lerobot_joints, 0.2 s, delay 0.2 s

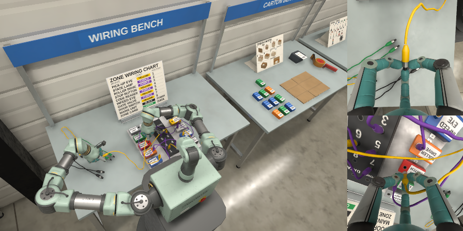R joints 80 20 -76 103 -143 128 125, 469 -51 112, 0 0 -100, 1 100 0, 9, tips 0 -13 147, 11 6 147, -10 6 147. L joints 104 62 -108 106 -90 79 -137, 459 268 131, 0 -40 -92, -88 -43 19, 12, tips 0 16 132, 13 -8 132, -10 -6 130. Torso joints 374. Base. Camera -242 334 1332, 49 -40 -77, -54 -84 9
{"right_j1.pos": 80.1, "right_j2.pos": 20.3, "right_j3.pos": -75.8, "right_j4.pos": 102.5, "right_j5.pos": -142.8, "right_j6.pos": 128.0, "right_j7.pos": 125.2, "right_grip.pos": 6, "right_thumb_x.pos": 0.0, "right_thumb_y.pos": -12.7, "right_thumb_z.pos": 146.7, "right_index_x.pos": 11.0, "right_index_y.pos": 6.5, "right_index_z.pos": 146.7, "right_middle_x.pos": -9.6, "right_middle_y.pos": 6.2, "right_middle_z.pos": 146.8, "left_j1.pos": 103.6, "left_j2.pos": 62.1, "left_j3.pos": -108.1, "left_j4.pos": 106.3, "left_j5.pos": -89.9, "left_j6.pos": 79.5, "left_j7.pos": -136.6, "left_grip.pos": 8, "left_thumb_x.pos": 0.0, "left_thumb_y.pos": 15.6, "left_thumb_z.pos": 131.9, "left_index_x.pos": 13.0, "left_index_y.pos": -7.6, "left_index_z.pos": 131.8, "left_middle_x.pos": -9.6, "left_middle_y.pos": -5.8, "left_middle_z.pos": 130.5, "t1.pos": 373.7, "forward.pos": 0.0, "left.pos": 0.0, "turn_left.pos": 0.0}

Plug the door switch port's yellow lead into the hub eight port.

{"right_j1.pos": 79.6, "right_j2.pos": 20.4, "right_j3.pos": -75.9, "right_j4.pos": 102.7, "right_j5.pos": -143.1, "right_j6.pos": 127.7, "right_j7.pos": 125.4, "right_grip.pos": 0, "right_thumb_x.pos": 0.0, "right_thumb_y.pos": -0.4, "right_thumb_z.pos": 140.3, "right_index_x.pos": -5.1, "right_index_y.pos": -2.8, "right_index_z.pos": 137.5, "right_middle_x.pos": 6.7, "right_middle_y.pos": -3.8, "right_middle_z.pos": 136.6, "left_j1.pos": 95.0, "left_j2.pos": 53.4, "left_j3.pos": -99.4, "left_j4.pos": 105.1, "left_j5.pos": -77.7, "left_j6.pos": 65.0, "left_j7.pos": -126.7, "left_grip.pos": 0, "left_thumb_x.pos": 0.0, "left_thumb_y.pos": 5.6, "left_thumb_z.pos": 124.9, "left_index_x.pos": 1.9, "left_index_y.pos": 3.3, "left_index_z.pos": 121.8, "left_middle_x.pos": -4.2, "left_middle_y.pos": -2.1, "left_middle_z.pos": 127.4, "t1.pos": 373.0, "forward.pos": 0.1, "left.pos": 0.1, "turn_left.pos": 0.0}
